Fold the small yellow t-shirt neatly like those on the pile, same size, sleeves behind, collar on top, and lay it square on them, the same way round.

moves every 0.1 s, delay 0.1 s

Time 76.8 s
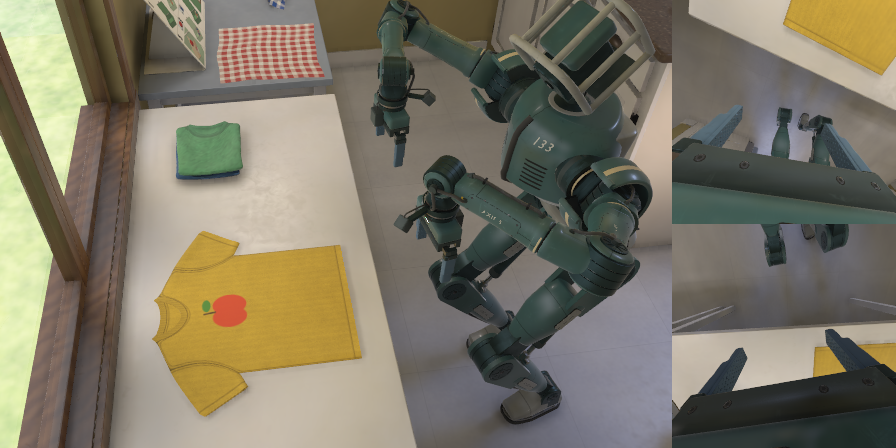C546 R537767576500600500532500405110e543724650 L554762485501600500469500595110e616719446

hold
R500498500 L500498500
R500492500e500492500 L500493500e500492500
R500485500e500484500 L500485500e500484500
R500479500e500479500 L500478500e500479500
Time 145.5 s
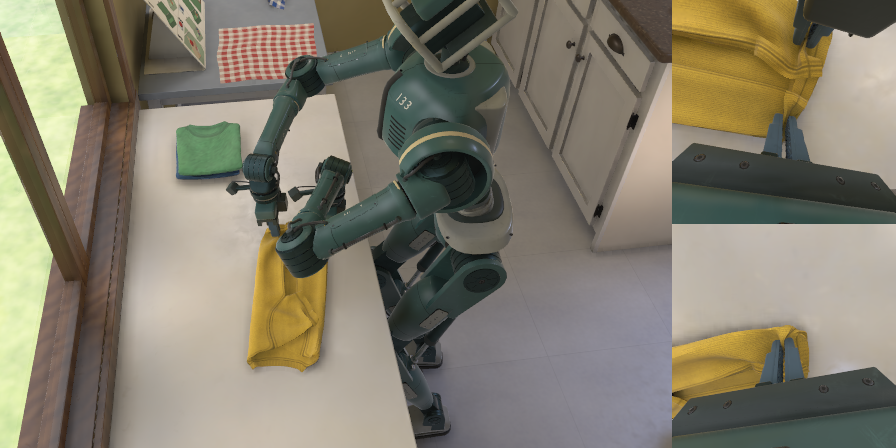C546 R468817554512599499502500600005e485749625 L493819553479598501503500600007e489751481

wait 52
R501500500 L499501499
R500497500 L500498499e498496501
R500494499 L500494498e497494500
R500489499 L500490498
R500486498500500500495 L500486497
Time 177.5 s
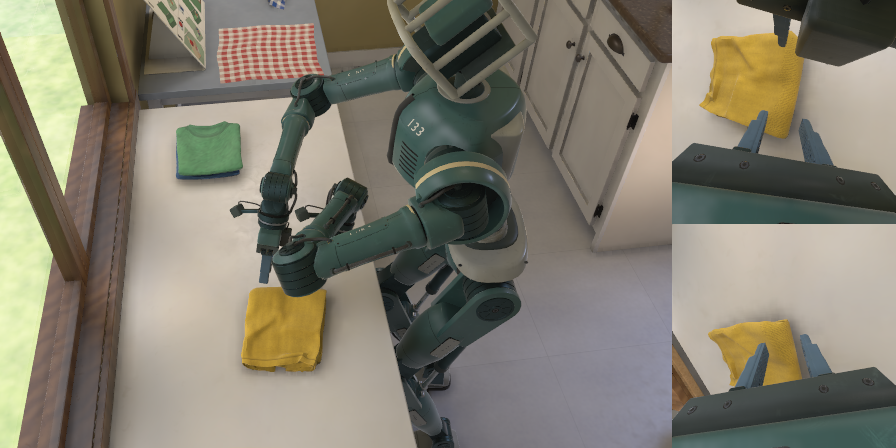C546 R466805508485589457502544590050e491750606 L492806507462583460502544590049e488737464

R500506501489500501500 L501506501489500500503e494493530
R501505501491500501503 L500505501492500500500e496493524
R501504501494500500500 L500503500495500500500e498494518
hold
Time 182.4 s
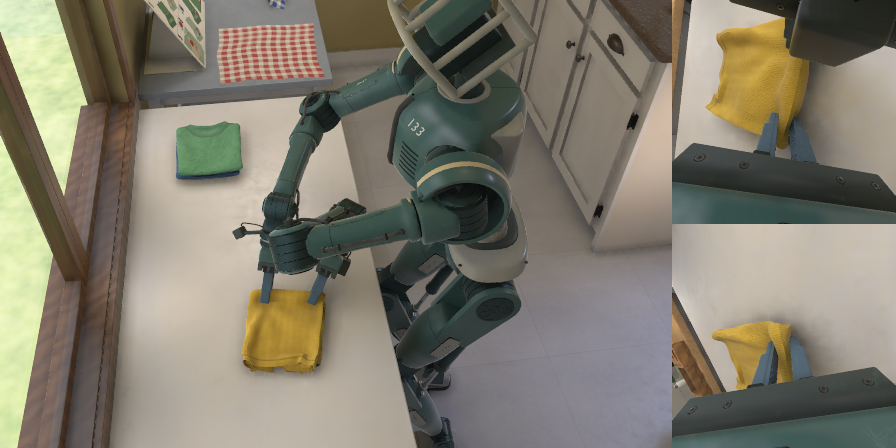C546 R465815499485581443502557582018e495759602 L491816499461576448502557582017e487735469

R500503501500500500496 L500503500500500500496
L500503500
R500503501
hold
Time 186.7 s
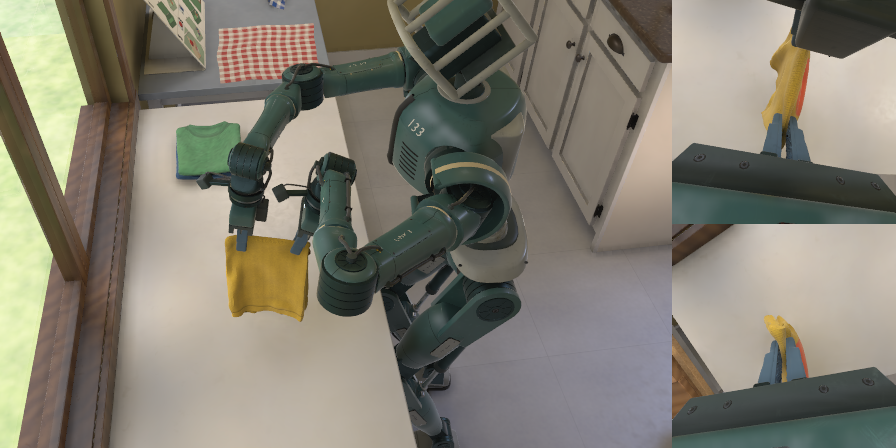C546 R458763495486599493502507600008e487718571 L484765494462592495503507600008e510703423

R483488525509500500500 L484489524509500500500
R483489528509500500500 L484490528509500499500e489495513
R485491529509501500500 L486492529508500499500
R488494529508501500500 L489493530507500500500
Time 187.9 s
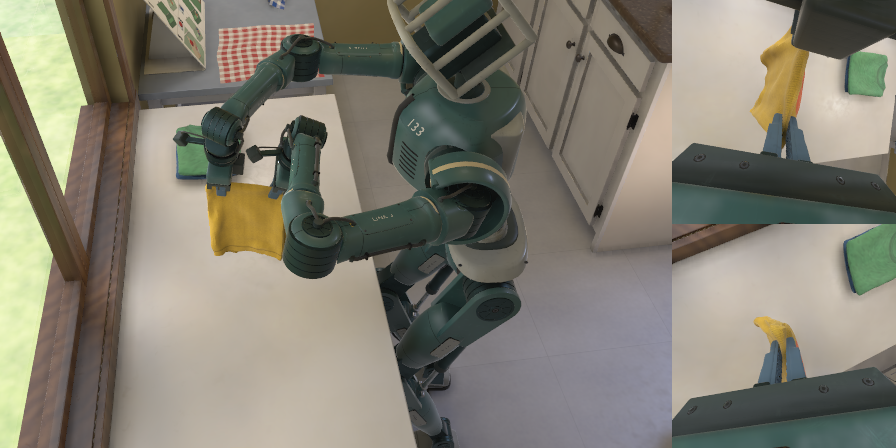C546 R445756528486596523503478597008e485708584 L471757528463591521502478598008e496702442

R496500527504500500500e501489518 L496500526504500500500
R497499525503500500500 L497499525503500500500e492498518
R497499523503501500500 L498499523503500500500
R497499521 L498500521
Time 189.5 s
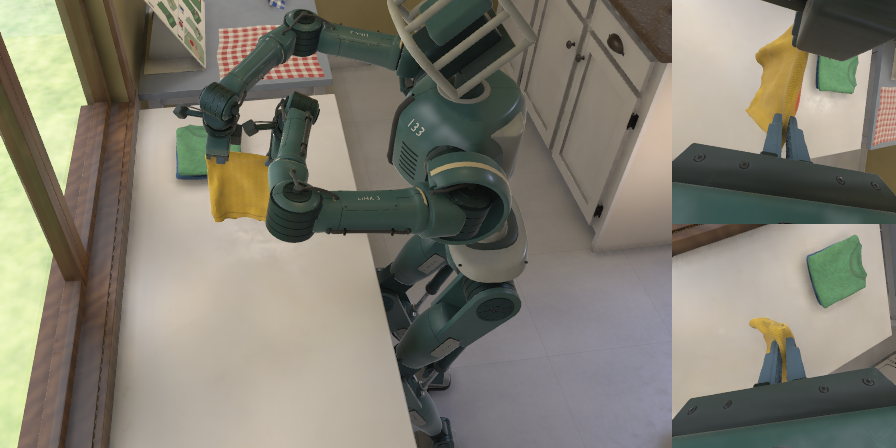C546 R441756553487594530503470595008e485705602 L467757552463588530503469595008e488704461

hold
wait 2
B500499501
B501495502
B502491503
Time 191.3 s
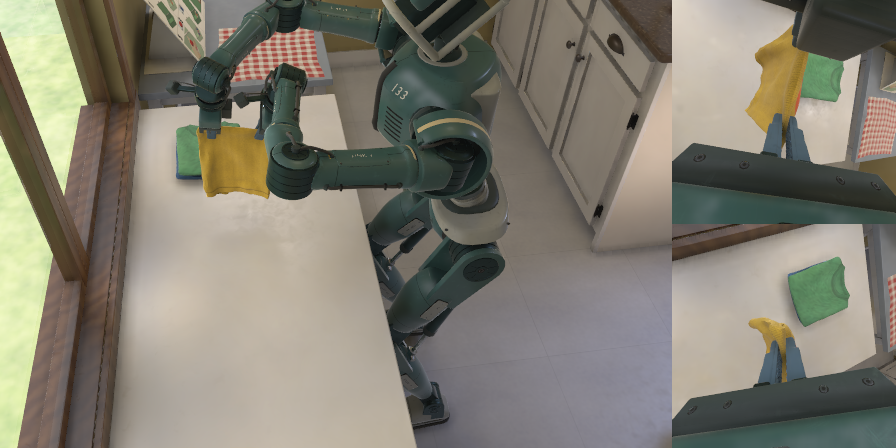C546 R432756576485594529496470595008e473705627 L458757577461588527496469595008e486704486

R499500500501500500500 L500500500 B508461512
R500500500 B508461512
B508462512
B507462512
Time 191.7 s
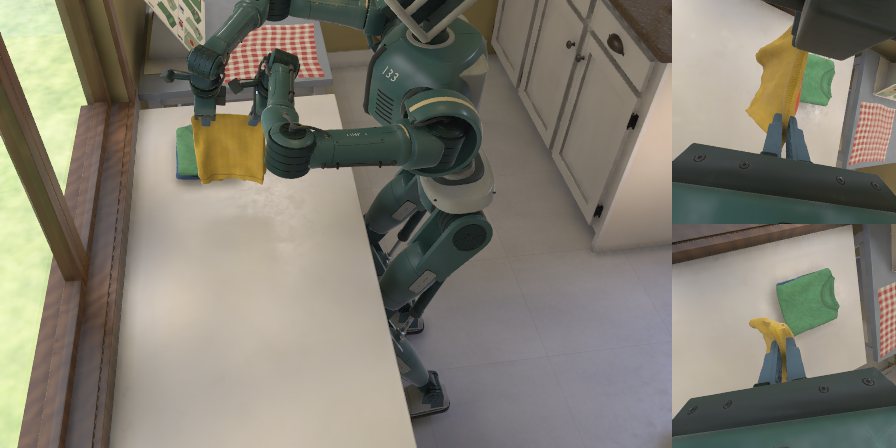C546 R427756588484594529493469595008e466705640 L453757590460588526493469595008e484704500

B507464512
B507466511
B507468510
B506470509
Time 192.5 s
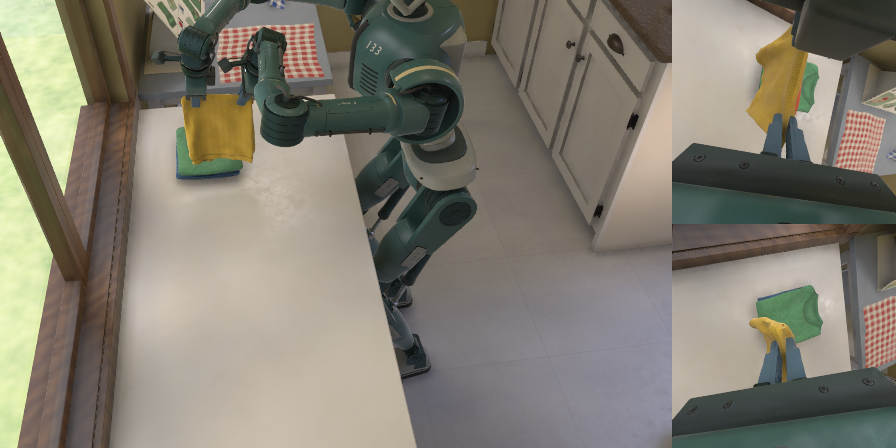C546 R419756606482594528487469594008e454705661 L444757609459588523487469594007e480704522

B503486504
B502490503
B501494502
hold
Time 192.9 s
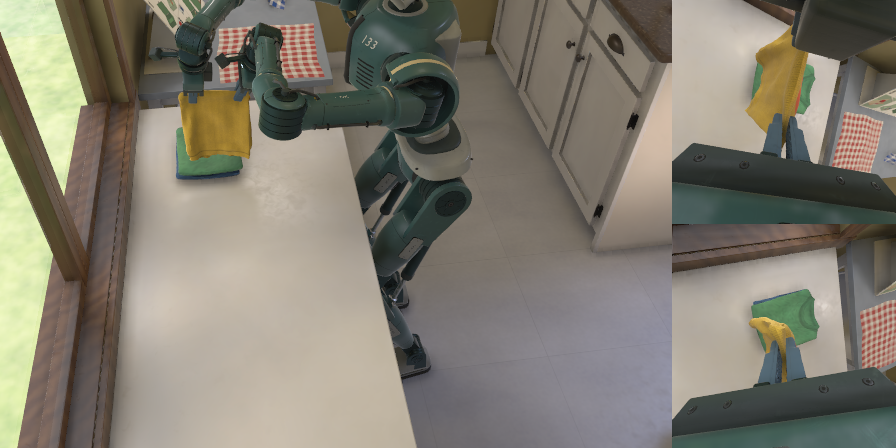C546 R417756609482594528486469594008e451705665 L442757613459588523486469594007e479704527

hold
hold
hold
hold
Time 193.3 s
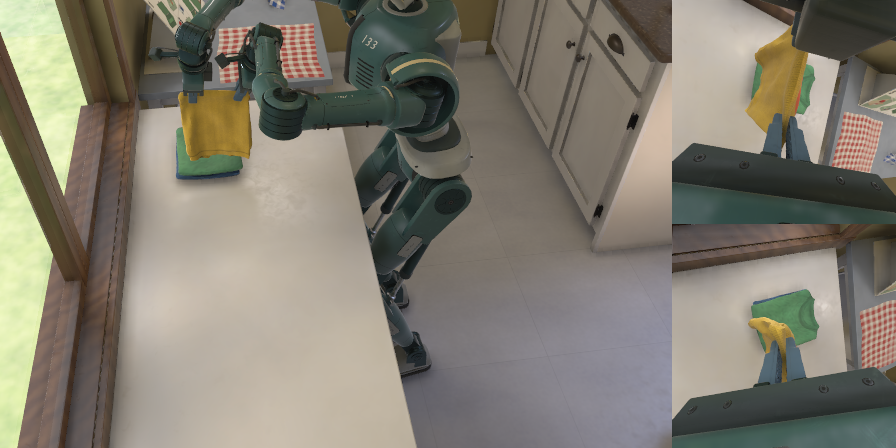C546 R417756609482594528486469594008e451705666 L442757613459588523486469594007e479704527

L500500500
hold
R499500501 L499500501
R498500504 L498500504
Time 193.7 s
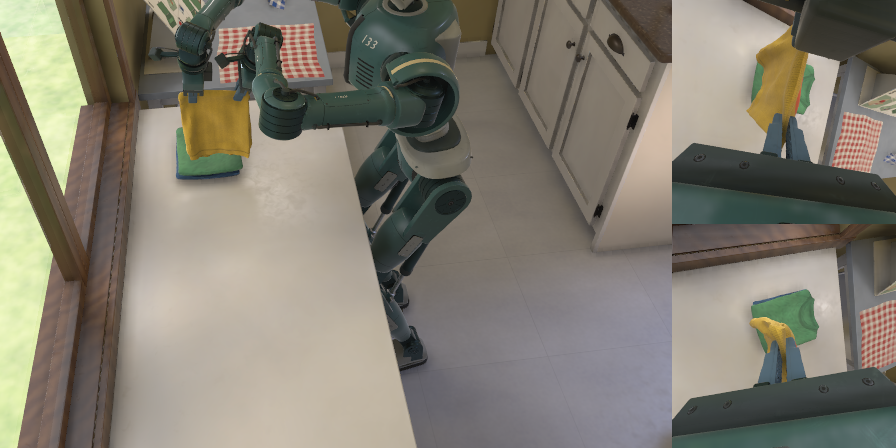C546 R417756609482594528486469594008e451705666 L442757613459588523486469594007e479704527

R496500507501500500500 L497500507501500500500
R494500510502500500500 L495500510502500500500
R492500513502500500500 L493500513502500500500
R491500515502500500500 L492500516502500500500
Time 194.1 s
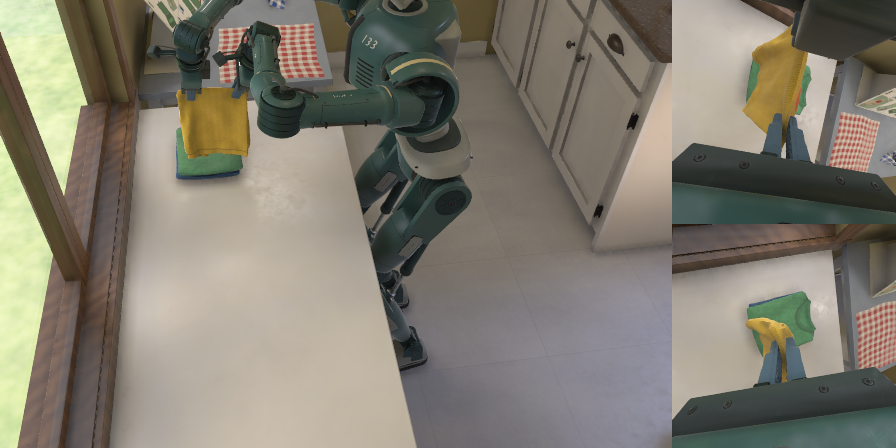C546 R415756613482594530486468594008e451705667 L440757616459588524486468594007e478704529

R490501518503500501500 L491500518503500501500
R490501519503499501500 L490501519503499501500
R490501519503499500500 L490501520503499500500
R490501520503500500500 L490501520503500500500
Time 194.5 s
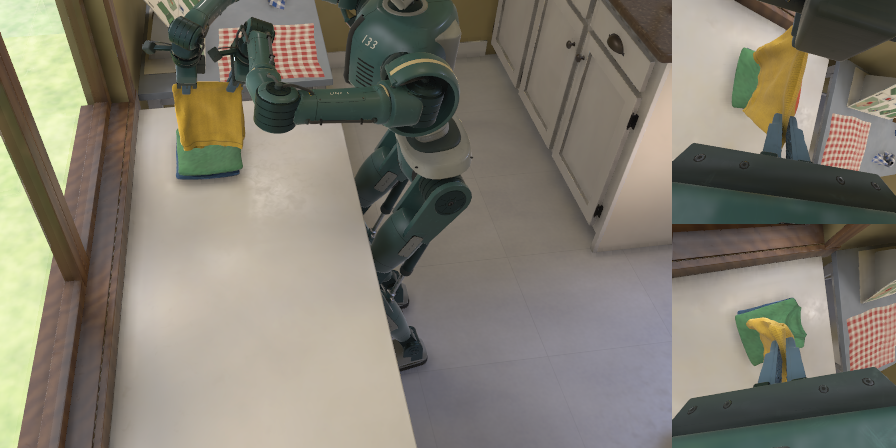C546 R410756620481593533486464592008e451705671 L436758624458587527486465592007e475706535

R490502520 L491501519503500500500
R491502519502499501500 L492501519e496501517
R493502519503499501500 L492502520502500501500e497499516
R493501519503500500500 L493502519503500501500
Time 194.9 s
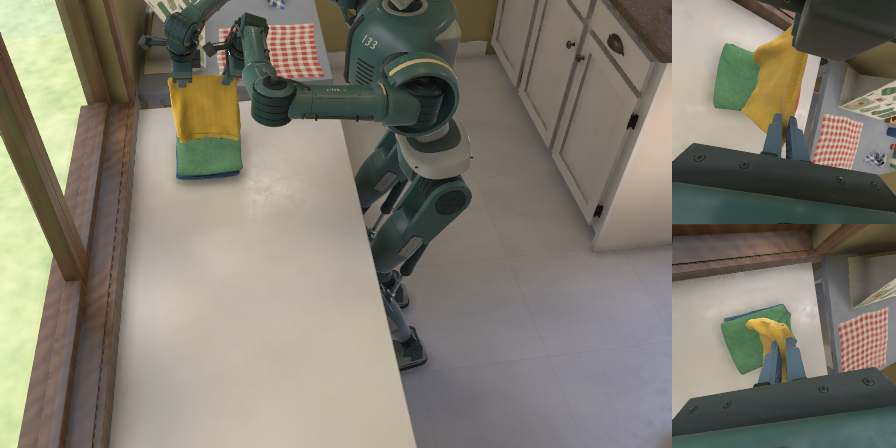C546 R406757629480591536486461591008e451705677 L431758633458586530486461591007e473707545

R493501519503500500500 L494501518
R494502519 L494501519502499500500
R495502518502499500500 L495502519502500500500
R495503519502500500500 L495503519503500501500
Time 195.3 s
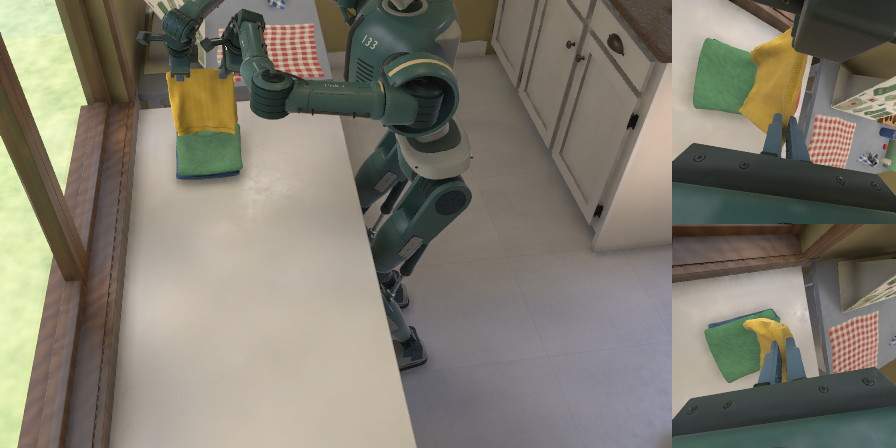C546 R403758636480590538486459590008e451705681 L429759641457585532486459590007e472709550

R495503518502500500500 L495503518
R495503518502499501500 L495503518502499500500
R495503518502499501500 L496502518502500500500
R496503518502500500500 L496503518502500500500
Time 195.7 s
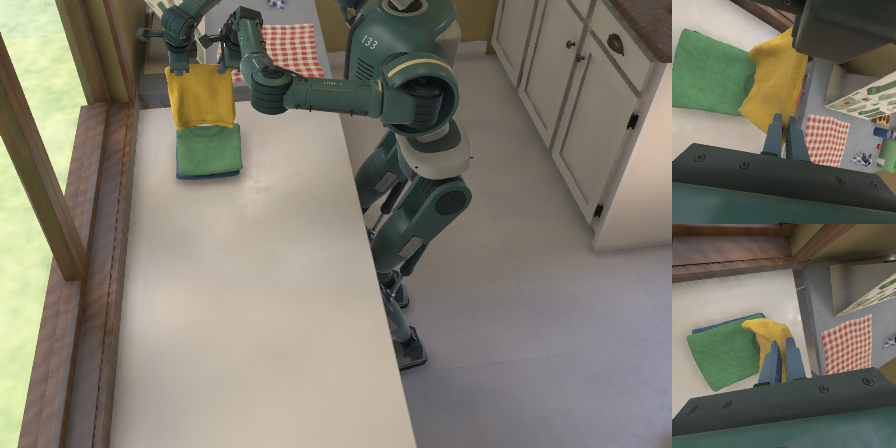C546 R401759644479589541486456589008e452706686 L427760648457584534485456589007e471711557

R496503516502500500500 L496503517502500501500
R497503515502500500500 L497503516502500501500
R498503514 L497503514
R498503512502499500500 L498503512501500500500e501499512
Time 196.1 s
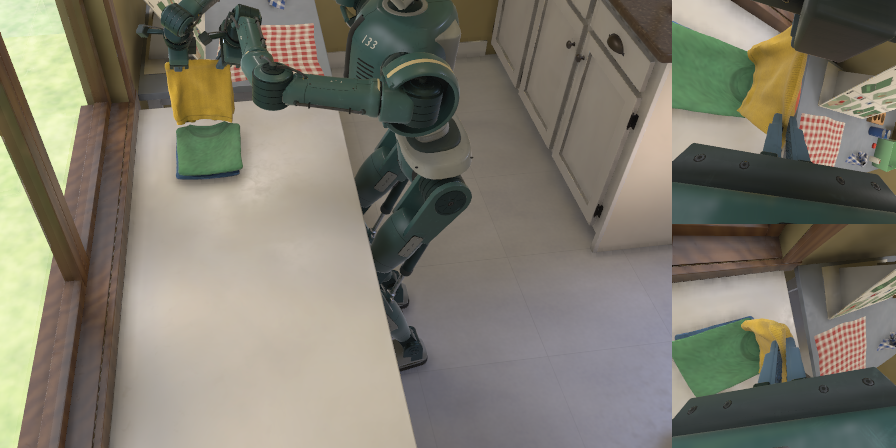C546 R399760651479588543486454588008e453706690 L425762655456582536486454588007e471713564

R498502509 L499502509
R499501507 L499501506501499500500
R499501505 L499501504
L500500502501500500500
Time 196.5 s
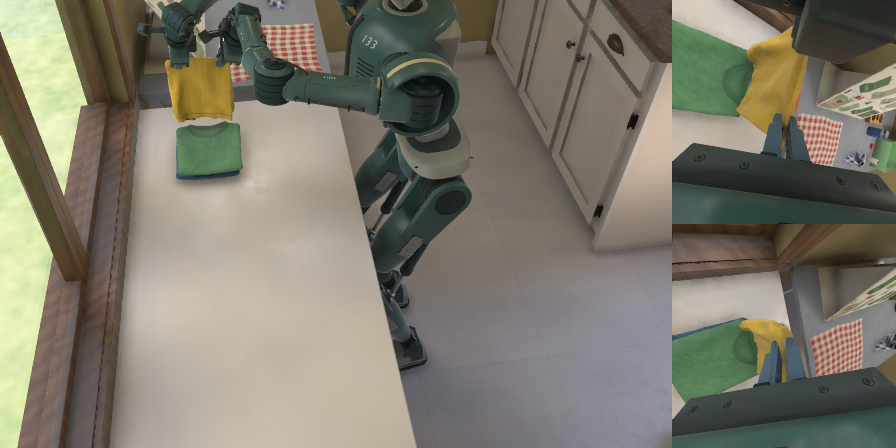C546 R399761655479587544485453587008e454707693 L424763659456582536485454587007e472713568

hold
hold
L500500500
hold
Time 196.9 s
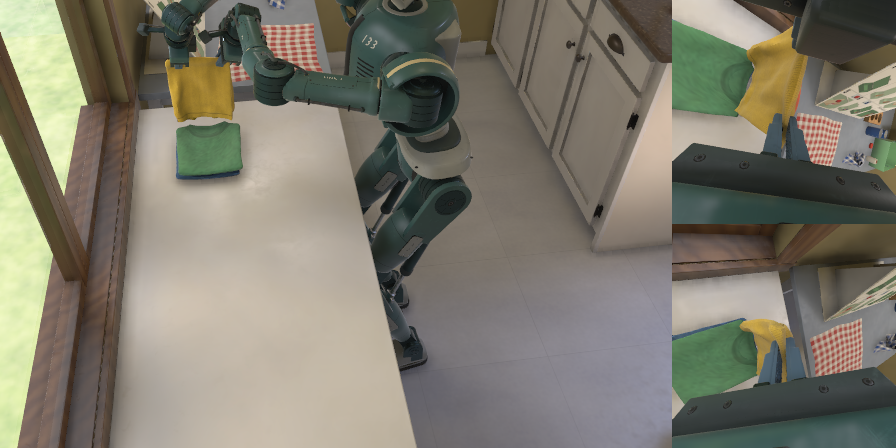C546 R399761655479587544485453587008e454707693 L424763659456582537486453587007e471713568

hold
hold
hold
hold
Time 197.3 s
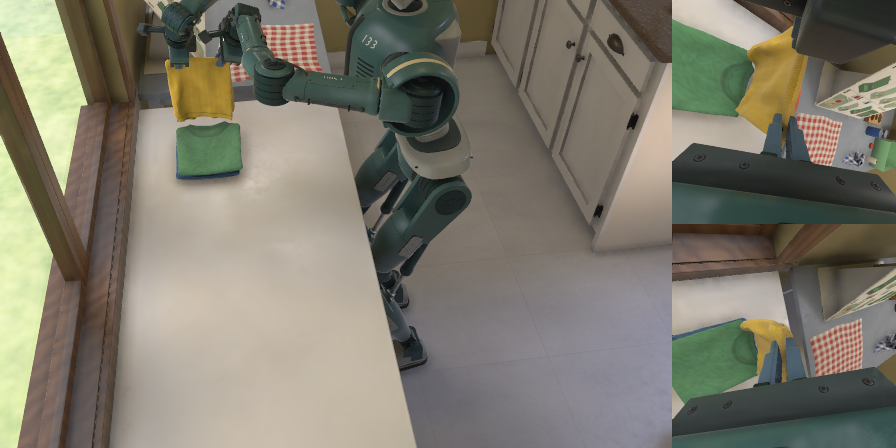C546 R399761655479587544485453587008e454707693 L424763659456582537486453587007e471714568

hold
hold
hold
hold
R500502501 L500502501
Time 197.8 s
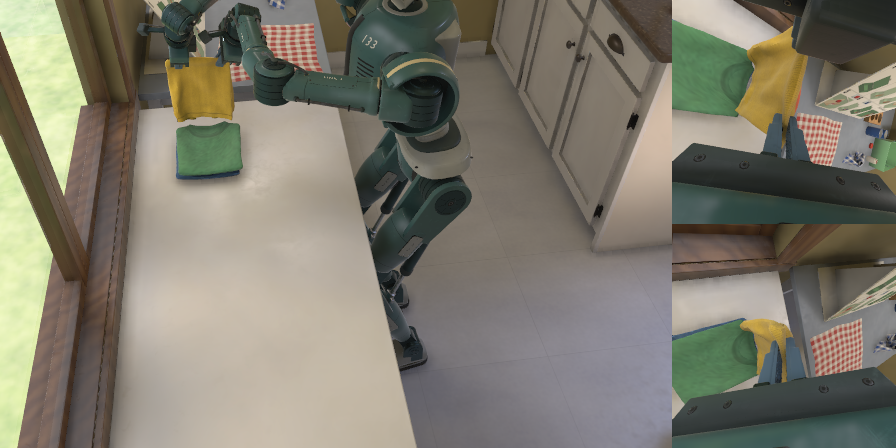C546 R399761655479587544485453587008e454707693 L424763659456582537486453587007e471714568

R500504502 L500504502
R500506503 L500506503
R500507503 L500507503
R500508503501500500500 L500508503
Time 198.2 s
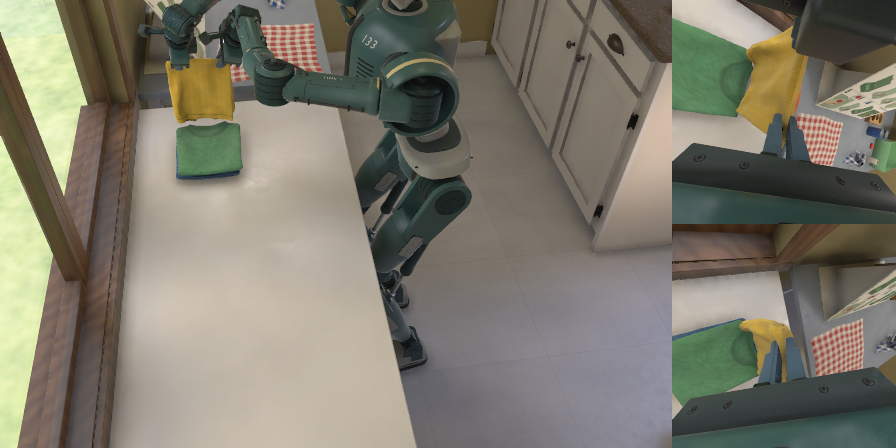C546 R398763656479587544485453587008e454707694 L424765660456582537486453587007e472714569

R499509503 L499509503501500500500
R499509502501500500500 L499509502
R500508501 L500508501501500500500
R500506498502500501500 L501506498502500500500
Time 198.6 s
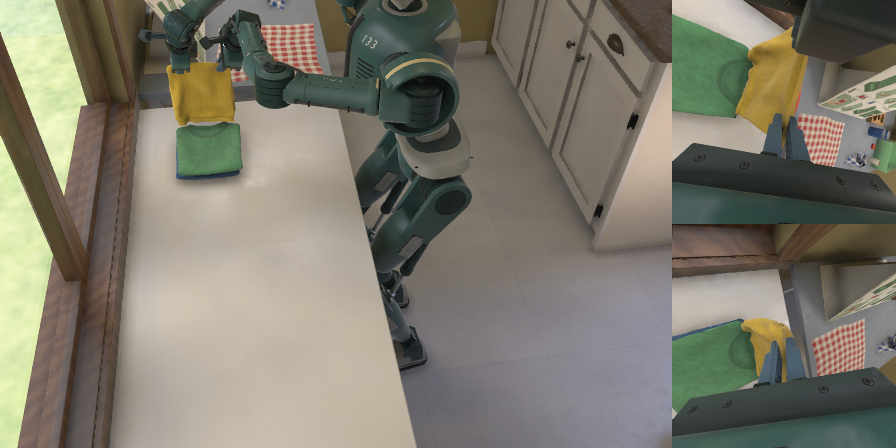C546 R398767657479587544486452587008e453709694 L424768661456582537486453587007e472717570

R501503495 L501503495
R501502489502500500500 L501502488502500500500
R502501484502500500500 L502501484502500501500
R502501480502500500500 L503501480502500501500
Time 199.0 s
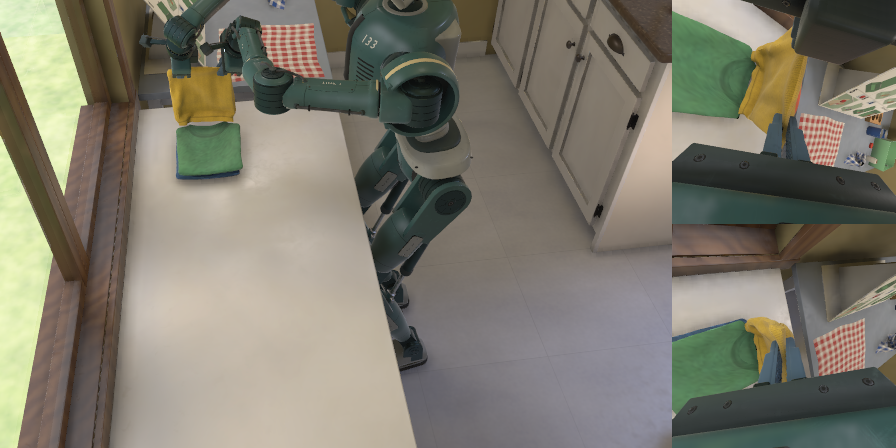C546 R399768654478586546486450586008e453710691 L424770658456581539486450586007e471718566

R503501480502500501500 L503501480502500500500
R503501481502500501500 L503502481502500500500e500499479
R502502483502500500500 L502502483e500499480
R502503483502500500500 L502502483501500500500e501500481
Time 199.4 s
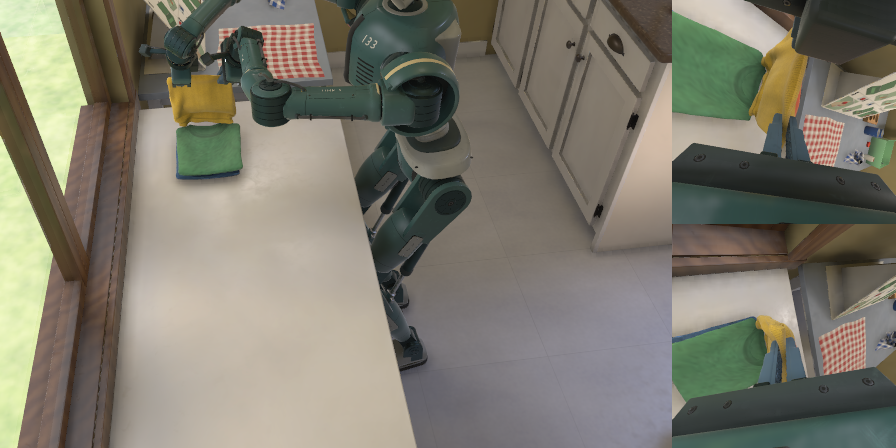C546 R400769645478584549487448584008e451711682 L426771649455579541487448584007e471718554

R502503483 L502503483502500500500e501502481
R502502483502499500500 L502503483502500500500e502502481
R502503483 L503503483e502501482
R502504483501500501500 L503504484501500500500
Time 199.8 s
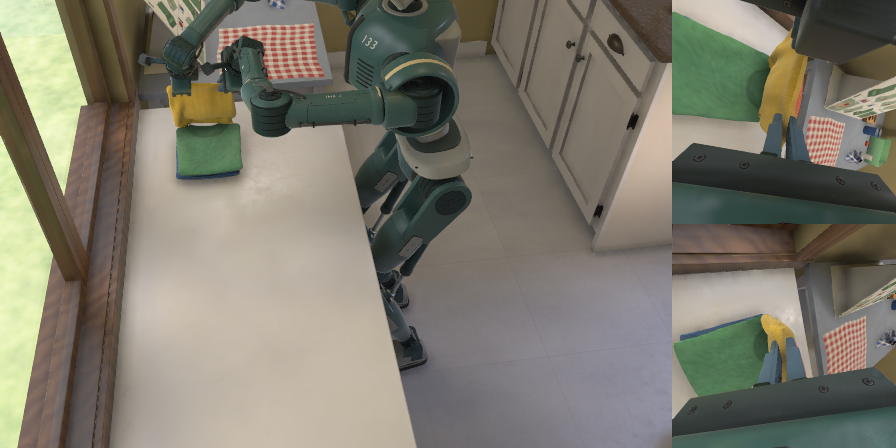C546 R401770637478583551486446583008e450712675 L427772641455578543487446583007e472719546

R502504484501500501500 L502505484502500500500
R502505484502500500500 L502506484
R501507485502500500500 L502506484501500500500
R502508485 L502507485501500500500
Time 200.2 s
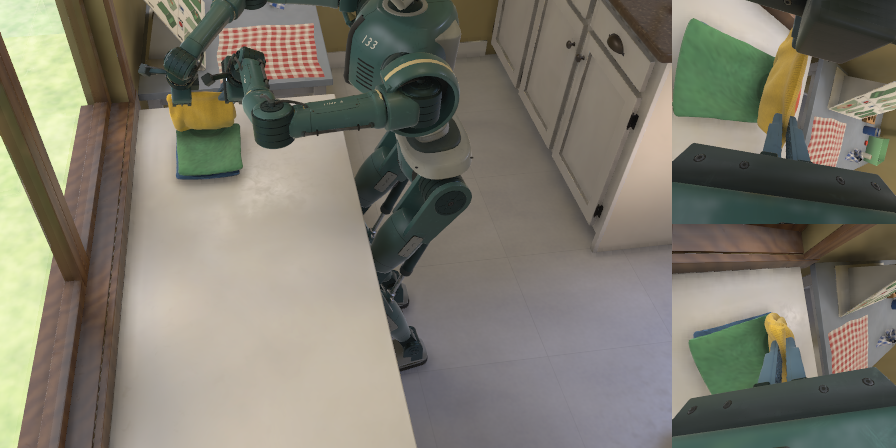C546 R402772631478582552487445582008e450713669 L428774635455577544487445582007e473720541

R502507485501500501500 L502508486
R501507486 L502508487501500500500
R501508488501500500500 L502508488
R501507491501499500500 L502507490501500500500
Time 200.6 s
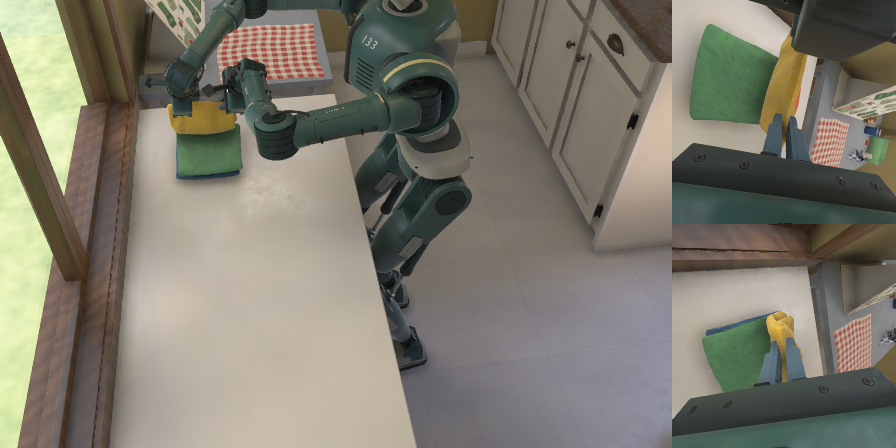C546 R403776625477582553487444582008e450716662 L429777629454577545487444582007e475723534

R501505492 L501506492501500500500
R501504494501500500500 L501504494
R500504495 L501503495e502500495
R500502498 Le501498497
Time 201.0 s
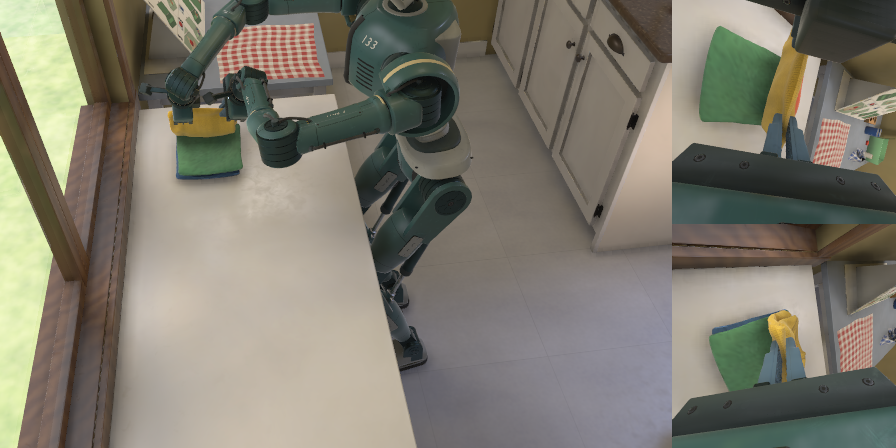C546 R404778622477581554487443581008e451718658 L429780626454576546487443581007e476725530

hold
L500500501
L500500501501500500500
L500500500
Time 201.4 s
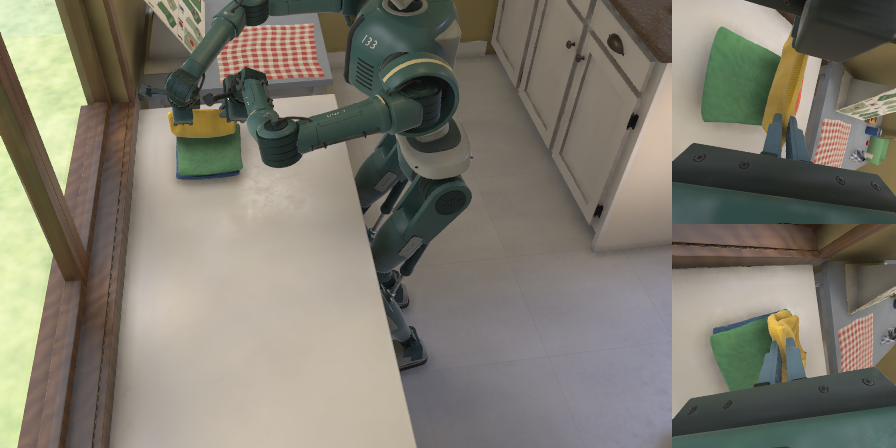C546 R404778622477581554487443581008e451718658 L429780626454576546487443581007e476724530

hold
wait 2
R500502498 L501502498
R501505495 L501504496
R501508493 L501507493
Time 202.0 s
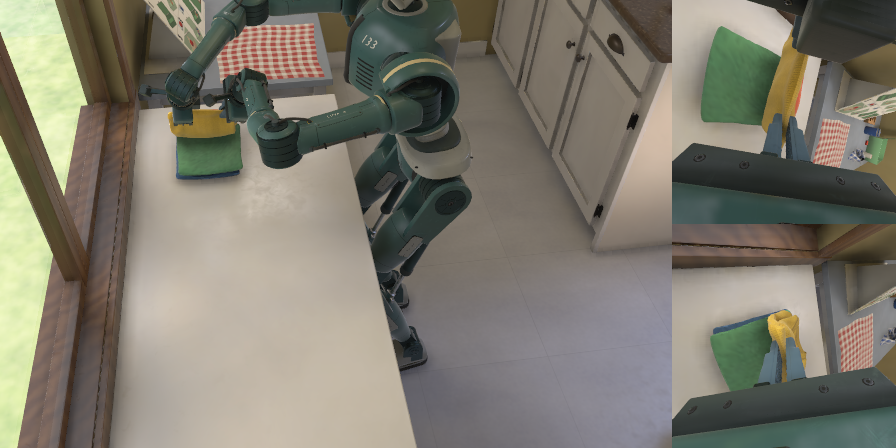C546 R404779621477581554487443581008e451718657 L429780625454576546487443581007e477725530

R501509491501500501500 L501509491
R501512489 L502512489501500500500
R502514488 L502514488
R502514489502500500500 L502515488501500500500
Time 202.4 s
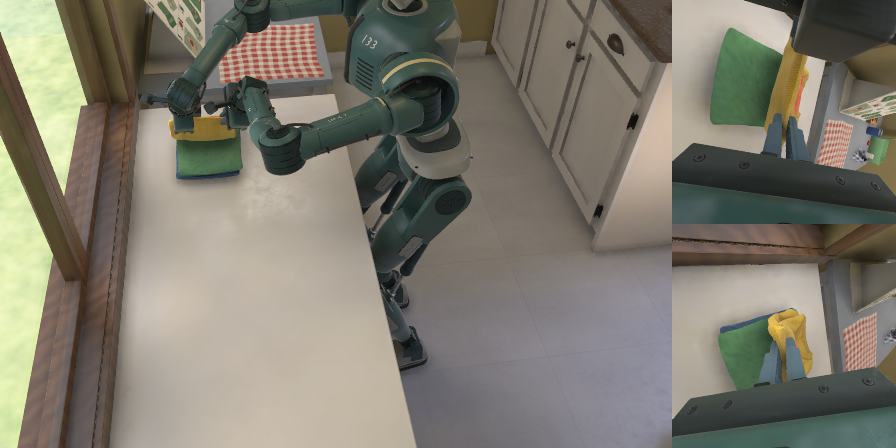C546 R404783618477581554487442581008e452721653 L430784622454576547487442581007e478727527

R502514490 L502515490501500500500e505507492
R502514491 L502515491501500500500e505506492
R501514492501499501500 L502514492e505508493
R501515493 L502514493501500500500e505509494
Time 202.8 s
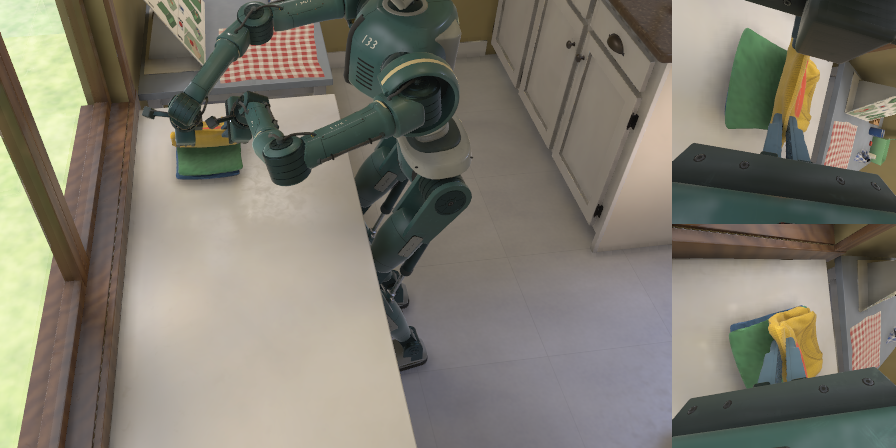C546 R405789613477580555487441580008e454725646 L431790617454575548487441580007e481731523

R501514493 L501514493e505509494
R501514494501500500500 L501514494501500500500e504509496
R501514495 L501514495501500500500e504509496
R500513496 L500513496e504509497
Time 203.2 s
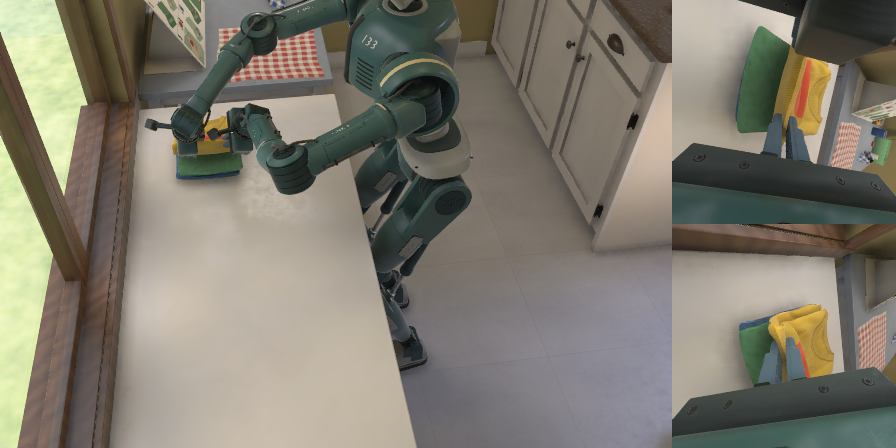C546 R406795610477579556487440579008e456730641 L431797614454575549487441579007e482734521

R500512497501500501500 L501513496501500500500e504509498
R500513497 L501513497e504508497
R500512497501499500500 L500513497501500500500e503508499
R500511499 L500511499e503508499
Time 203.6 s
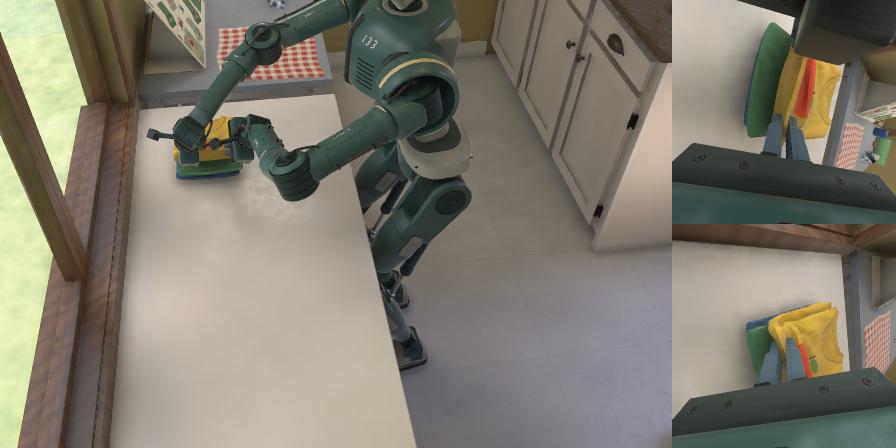C546 R406801609476579557488439579008e459734637 L432802613454574549487440579007e484738520

R500509499501500500500 L500509499501500500500e502506500
R500507500 L500507499e502506500
R500506500 L501506499e501503500
R499504501 L501504500e500501500
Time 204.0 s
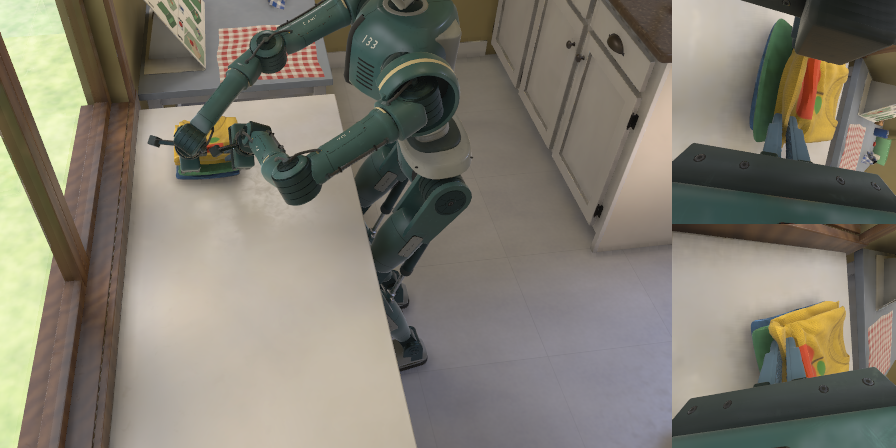C546 R406804608476578558487439578008e462737633 L432806612454573550488439578008e485741520

L500503500500500500500e500501501
Le500501501
hold
hold
